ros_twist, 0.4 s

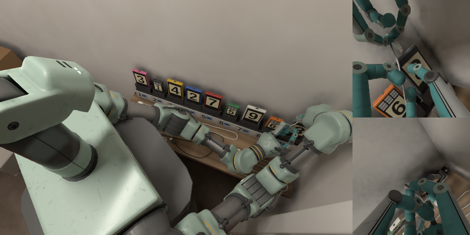R 675 -176 1044, 58 27 -77, -66 -40 -64, 12, tips 0 28 99, 7 1 140, -8 1 140. L 632 -175 971, 98 -15 8, -15 -98 -10, 9, tips 0 0 147, 16 -9 109, -17 -10 108. Base. Camera 114 -201 1705, 25 41 -88, 80 -59 -5

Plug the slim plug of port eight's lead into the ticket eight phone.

right_twist: {linear: {x: 0.000, y: 0.000, z: 0.000}, angular: {x: 0.00, y: 0.00, z: 0.00}}
right_gripper: {position: 0.000}
right_thumb: {thumb_x: 0.000, thumb_y: 0.000, thumb_z: 0.000}
right_index: {index_x: 0.000, index_y: 0.000, index_z: 0.000}
right_middle: {middle_x: 0.000, middle_y: 0.000, middle_z: 0.000}
left_twist: {linear: {x: 0.027, y: -0.001, z: 0.004}, angular: {x: 0.26, y: -0.06, z: 0.00}}
left_gripper: {position: 0.010}
left_thumb: {thumb_x: 0.000, thumb_y: 0.000, thumb_z: 0.000}
left_index: {index_x: 0.000, index_y: 0.000, index_z: 0.000}
left_middle: {middle_x: 0.000, middle_y: 0.000, middle_z: 0.000}
cmd_vel: {linear: {x: 0.000, y: 0.000}, angular: {z: 0.000}}
